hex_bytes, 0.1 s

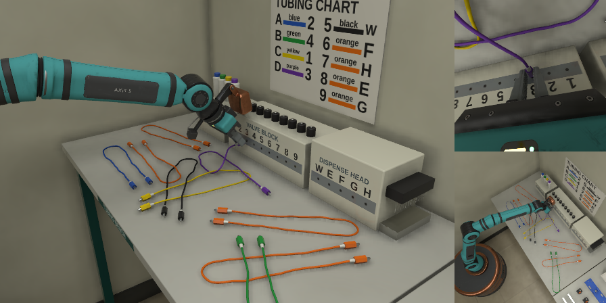R 20 470 1105, 52 78 35, -55 0 84, 13. Camera 1384, -1 42 91, 100 3 0

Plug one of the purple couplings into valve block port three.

7DA80180F800800800FFF
